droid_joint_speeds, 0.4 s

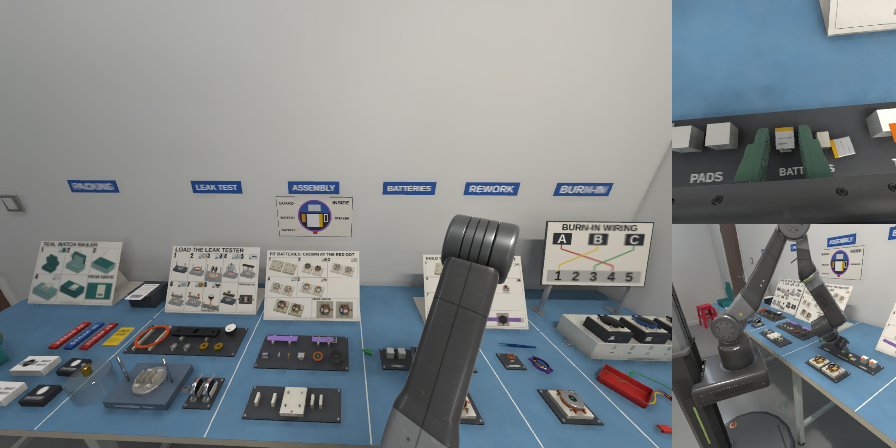R joints 22 47 101 100 24 51, 558 -90 35, 65 17 -74, 26 -97 0, 28. Torso joints 460. Base. Camera -79 27 742, 89 28 -35, 30 -96 0

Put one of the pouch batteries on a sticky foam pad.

[0.00, 0.00, 0.00, -0.02, 0.00, 0.02, 0.87, 0.000, 0.000, 0.000, 0.000]
